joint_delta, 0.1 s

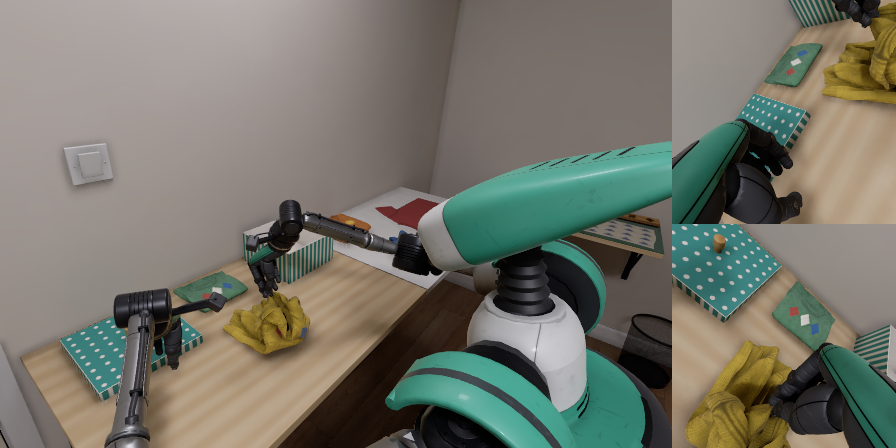R joints 90 11 -59 76 48 -96 49, 620 6 129, -20 0 -98, 98 5 -20, 0, tips 13 43 124, 22 49 125, 4 51 126, -13 47 121, -28 49 109. L joints 95 64 -73 97 86 -61 2, 609 258 118, 1 -1 -100, -86 51 -1, 26, tips 15 -26 124, 21 -67 125, 4 -68 125, -13 -67 122, -28 -70 109. Torso joints 153. Base. Camera 52 498 648, 55 -73 -41, -79 -61 5

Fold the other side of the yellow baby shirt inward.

R506483501446501522471500t509542473i496476487m501485491r500501500l500501500 Lt500500500i500499500m500500500r500500500l500500500 B500500500
